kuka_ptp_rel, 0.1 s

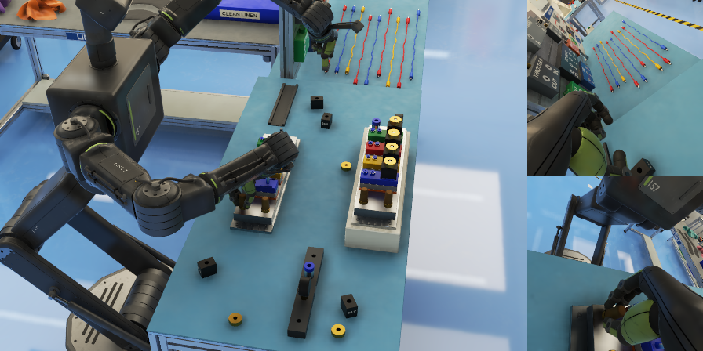R joints 94 42 -93 96 131 -92 -96, 381 -146 51, -1 2 -100, -86 50 2, 9, tips 15 35 124, 24 58 125, 6 60 125, -10 43 56, -22 42 51. L joints 130 42 -134 90 86 -98 123, 508 388 131, 0 3 -100, -3 -100 -3, 24, tips 17 -20 106, 16 -74 107, 7 -44 74, -10 -40 66, -21 -39 60. Torso joints 334. Base. Camera 722 -1368 1122, -18 77 -62, 98 21 -3

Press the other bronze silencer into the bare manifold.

R: GRIP(0.0)
R: SET_thumb({thumb_x 1.0, thumb_y 2.0, thumb_z -1.0})
